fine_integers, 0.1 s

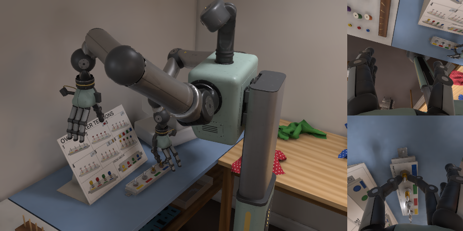R 352 -111 55, 0 1 -100, -97 24 0, 8, tips 0 -15 145, 23 88 139, 0 11 147, -23 89 140. L 409 341 428, 0 0 -100, 0 -100 0, 126, tips 0 76 145, 23 -74 147, 0 -74 147, -23 -74 147. Base. Camera -326 1327 1047, 36 -83 -43, -91 -40 2
35156,-11072,5462,-19334,24693,61,819,0,-1464,14452,2303,8836,13904,0,1125,14672,-2303,8857,13970,40922,34052,42806,31409,8,-35,12610,0,7574,14486,2303,-7404,14655,0,-7404,14655,-2303,-7404,14655,0,0,0

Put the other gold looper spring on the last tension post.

35127,-11085,5423,-19340,24690,77,0,0,-1149,14325,2303,8843,13897,0,705,14522,-2303,8849,13977,40916,34034,42807,31407,9,-40,12610,0,7573,14486,2303,-7404,14655,0,-7404,14655,-2303,-7404,14655,-5,0,-1
